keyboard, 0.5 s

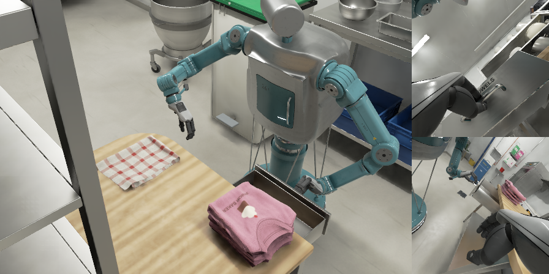R -79 1077 1387, 3 100 -5, 53 -5 -85, 45, tips 15 17 125, 21 77 126, 4 77 126. L 326 1142 1089, -73 16 -66, 11 99 11, 0, tips 14 -43 123, 17 -51 124, 4 -48 123. Base. Camera 1848, 0 62 78, 100 0 0

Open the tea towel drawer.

L> d9 w8
